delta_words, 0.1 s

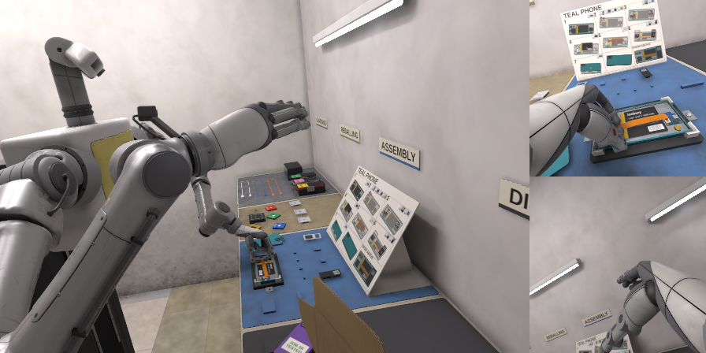R -5 76 555, 36 24 90, 88 -41 -24, 104, tips 9 -10 133, 25 112 135, 7 113 135, -11 113 131. L -86 607 1000, 15 92 -36, -96 5 -28, 0, tips 18 -40 123, 19 -62 125, 7 -47 71, -11 -44 64. Base. Camera 628, -4 28 96, 99 13 0

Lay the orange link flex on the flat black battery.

R right 0 tipaway 0 L open 1t500502500i500497500m500500501r500500501 B500500500
